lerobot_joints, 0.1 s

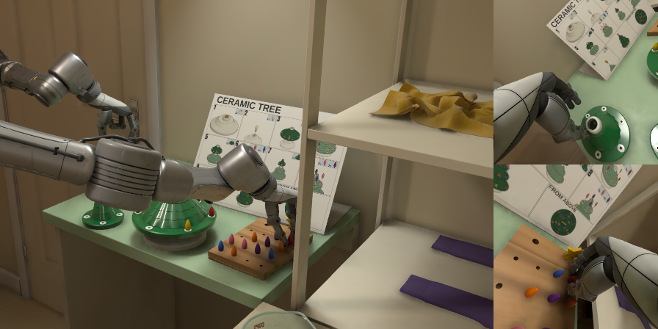R joints 62 51 -80 73 39 -43 54, 827 -354 38, 10 -20 -97, 99 9 8, 19, tips 16 33 135, 26 68 135, 7 68 135, -11 44 71. L joints 60 53 -65 124 38 -85 82, 626 147 152, 0 0 -100, -100 -1 0, 43, tips 14 -21 134, 26 -80 136, 7 -80 135, -11 -43 71. Torso joints 822. Base. Camera 86 -1229 655, 54 76 -36, 82 -57 2
{"right_j1.pos": 62.3, "right_j2.pos": 51.1, "right_j3.pos": -80.0, "right_j4.pos": 73.4, "right_j5.pos": 39.1, "right_j6.pos": -42.9, "right_j7.pos": 53.6, "right_grip.pos": 18, "right_thumb_x.pos": 15.6, "right_thumb_y.pos": 32.9, "right_thumb_z.pos": 134.8, "right_index_x.pos": 25.5, "right_index_y.pos": 68.2, "right_index_z.pos": 135.5, "right_middle_x.pos": 7.0, "right_middle_y.pos": 67.9, "right_middle_z.pos": 135.5, "right_ring_x.pos": -10.8, "right_ring_y.pos": 43.7, "right_ring_z.pos": 71.0, "left_j1.pos": 59.7, "left_j2.pos": 53.1, "left_j3.pos": -65.5, "left_j4.pos": 124.3, "left_j5.pos": 38.4, "left_j6.pos": -85.3, "left_j7.pos": 82.3, "left_grip.pos": 41, "left_thumb_x.pos": 13.8, "left_thumb_y.pos": -21.2, "left_thumb_z.pos": 134.0, "left_index_x.pos": 25.6, "left_index_y.pos": -80.0, "left_index_z.pos": 135.6, "left_middle_x.pos": 6.9, "left_middle_y.pos": -79.9, "left_middle_z.pos": 135.1, "left_ring_x.pos": -10.7, "left_ring_y.pos": -43.5, "left_ring_z.pos": 70.9, "t1.pos": 821.7, "forward.pos": 0.0, "left.pos": 0.0, "turn_left.pos": 0.0}

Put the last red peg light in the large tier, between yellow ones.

{"right_j1.pos": 62.3, "right_j2.pos": 51.1, "right_j3.pos": -80.0, "right_j4.pos": 73.3, "right_j5.pos": 39.0, "right_j6.pos": -42.9, "right_j7.pos": 53.7, "right_grip.pos": 7, "right_thumb_x.pos": 16.6, "right_thumb_y.pos": 39.9, "right_thumb_z.pos": 134.8, "right_index_x.pos": 25.5, "right_index_y.pos": 63.0, "right_index_z.pos": 135.5, "right_middle_x.pos": 7.0, "right_middle_y.pos": 62.8, "right_middle_z.pos": 135.5, "right_ring_x.pos": -10.8, "right_ring_y.pos": 43.9, "right_ring_z.pos": 70.6, "left_j1.pos": 59.7, "left_j2.pos": 53.1, "left_j3.pos": -65.5, "left_j4.pos": 124.2, "left_j5.pos": 38.5, "left_j6.pos": -85.3, "left_j7.pos": 82.3, "left_grip.pos": 41, "left_thumb_x.pos": 13.4, "left_thumb_y.pos": -21.2, "left_thumb_z.pos": 133.9, "left_index_x.pos": 25.9, "left_index_y.pos": -80.6, "left_index_z.pos": 134.9, "left_middle_x.pos": 6.9, "left_middle_y.pos": -79.8, "left_middle_z.pos": 135.1, "left_ring_x.pos": -10.7, "left_ring_y.pos": -44.0, "left_ring_z.pos": 71.2, "t1.pos": 821.6, "forward.pos": 0.0, "left.pos": 0.1, "turn_left.pos": 0.0}
